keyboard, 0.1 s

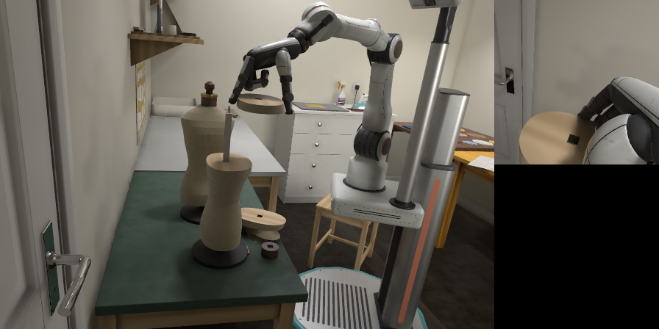R 44 142 928, -8 91 -42, -99 -12 -9, 87, tips 21 -9 177, 21 136 180, 9 63 90, -15 61 80, -31 59 72. Base. Camera 608, 3 32 95, 100 -8 0

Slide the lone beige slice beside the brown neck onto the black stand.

> a17 r4 w9 q1 x15
